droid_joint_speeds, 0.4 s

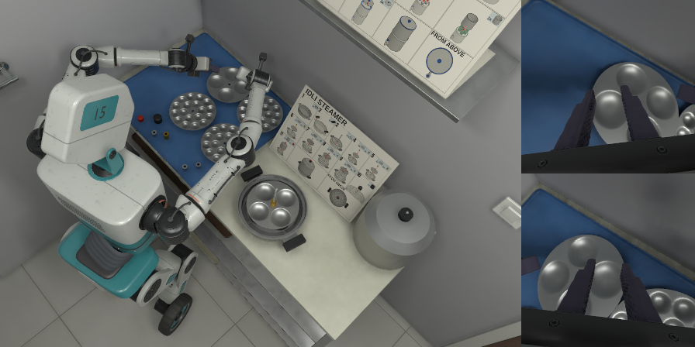R joints 94 9 -102 34 -63 50 7, 758 -48 918, 46 44 -77, 29 -89 -34, 38. L joints 100 21 -107 73 -108 53 86, 714 97 918, 63 -10 -77, 28 -90 35, 38. Torso joints 289. Base. Camera -277 -650 2394, 42 20 -88, 53 -85 6

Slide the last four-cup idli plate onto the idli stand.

[-0.04, -0.03, 0.02, -0.08, 0.02, 0.01, -0.07, 0.70, -0.02, 0.01, -0.01, 0.02, -0.04, -0.01, 0.04, 0.70, 0.000, 0.000, 0.000, 0.000]
